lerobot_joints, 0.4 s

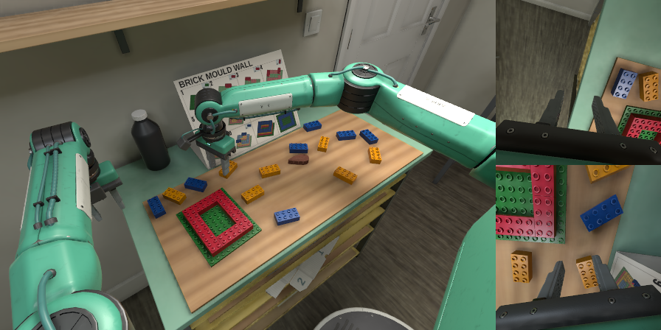R joints 97 8 -98 59 -80 87 -43, 722 -11 75, 0 1 -100, 100 7 0, 44. L joints 99 25 -100 47 100 -91 11, 795 288 110, 0 1 -100, -17 -98 -1, 44. Torso joints 553. Camera 287 315 600, 50 -52 -70, -74 -67 -4
{"right_j1.pos": 97.3, "right_j2.pos": 8.0, "right_j3.pos": -98.5, "right_j4.pos": 59.3, "right_j5.pos": -79.9, "right_j6.pos": 86.8, "right_j7.pos": -43.4, "right_grip.pos": 40, "left_j1.pos": 99.5, "left_j2.pos": 25.0, "left_j3.pos": -100.3, "left_j4.pos": 46.8, "left_j5.pos": 100.1, "left_j6.pos": -91.1, "left_j7.pos": 11.2, "left_grip.pos": 40, "t1.pos": 552.9}

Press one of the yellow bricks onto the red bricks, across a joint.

{"right_j1.pos": 95.9, "right_j2.pos": 12.1, "right_j3.pos": -98.7, "right_j4.pos": 59.5, "right_j5.pos": -81.1, "right_j6.pos": 86.1, "right_j7.pos": -53.7, "right_grip.pos": 40, "left_j1.pos": 99.5, "left_j2.pos": 25.0, "left_j3.pos": -100.3, "left_j4.pos": 46.9, "left_j5.pos": 100.1, "left_j6.pos": -91.1, "left_j7.pos": 11.2, "left_grip.pos": 40, "t1.pos": 552.9}
